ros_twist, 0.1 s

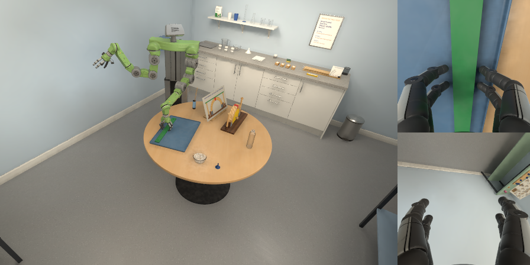R 267 -713 479, 24 -66 -71, 94 -3 35, 126, tips 18 -74 147, 18 74 147, -18 74 147, -18 -74 147. L 575 27 20, 0 0 -100, -19 -98 0, 57, tips 18 36 146, 18 -36 146, -18 -36 147, -18 36 146. Base. Camera 2285 476 1332, -79 -6 -61, -11 99 6

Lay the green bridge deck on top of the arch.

right_twist: {linear: {x: 0.000, y: 0.000, z: 0.000}, angular: {x: 0.00, y: 0.00, z: 0.00}}
right_gripper: {position: 0.126}
right_thumb: {thumb_x: 0.000, thumb_y: 0.000, thumb_z: 0.000}
right_index: {index_x: 0.000, index_y: 0.000, index_z: 0.000}
right_middle: {middle_x: 0.000, middle_y: 0.000, middle_z: 0.000}
right_ring: {ring_x: 0.000, ring_y: 0.000, ring_z: 0.000}
left_twist: {linear: {x: 0.000, y: 0.000, z: 0.000}, angular: {x: 0.00, y: 0.00, z: 0.00}}
left_gripper: {position: 0.050}
left_thumb: {thumb_x: 0.000, thumb_y: -0.041, thumb_z: 0.000}
left_index: {index_x: 0.000, index_y: 0.042, index_z: 0.000}
left_middle: {middle_x: 0.000, middle_y: 0.042, middle_z: -0.001}
left_ring: {ring_x: 0.000, ring_y: -0.042, ring_z: 0.000}
cmd_vel: {linear: {x: 0.000, y: 0.000}, angular: {z: 0.00}}
